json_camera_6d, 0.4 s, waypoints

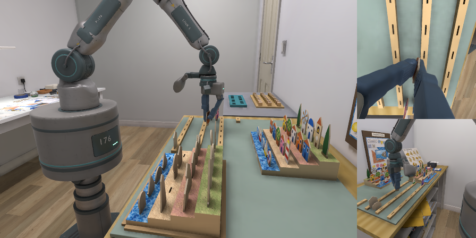R 121 -3 912, 3 96 29, -89 -11 45, 2. Base. Camera 335, -3 -96 -29
{"arm": {"position": [0.121, -0.003, 0.912], "rotation": [-0.462, 0.269, -0.845, -0.887, -0.112, 0.449], "gripper": 0.002}, "base": [0.000, 0.000, 0.000]}

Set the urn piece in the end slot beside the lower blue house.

{"arm": {"position": [0.098, -0.010, 0.849], "rotation": [-0.846, 0.176, -0.503, -0.532, -0.232, 0.814], "gripper": 0.000}, "base": [0.000, 0.000, 0.000]}
